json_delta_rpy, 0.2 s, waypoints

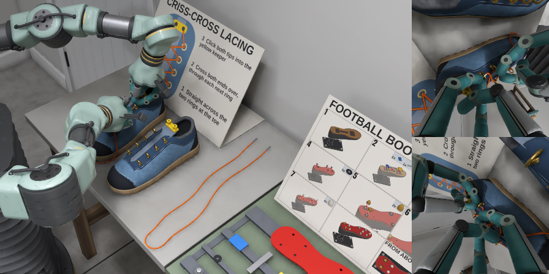R 535 5 122, 48 70 -52, -59 -17 -79, 9, tips 0 24 111, 6 1 144, -6 2 144. L 570 33 115, -30 13 -94, -66 -74 11, 9, tips 0 -28 100, 5 0 143, -5 0 144. Base. Camera 423 -1027 1000, 22 68 -70, 95 -31 0

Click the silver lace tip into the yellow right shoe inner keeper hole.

{"right": {"position": {"x": 0.0, "y": 0.1, "z": 0.1}, "grip": 0.00, "thumb": {"thumb_x": 0.0, "thumb_y": 0.0, "thumb_z": 2.0}, "index": {"index_x": -5.0, "index_y": -0.9, "index_z": -2.5}, "middle": {"middle_x": 4.4, "middle_y": -1.0, "middle_z": -2.4}}, "left": {"position": {"x": -0.1, "y": 0.0, "z": -0.2}, "grip": 0.04, "index": {"index_x": -6.2, "index_y": 3.3, "index_z": -3.9}, "middle": {"middle_x": 6.5, "middle_y": -0.2, "middle_z": -3.0}}, "base": {"forward": 0.0, "left": 0.2, "turn_left": 0.0}}
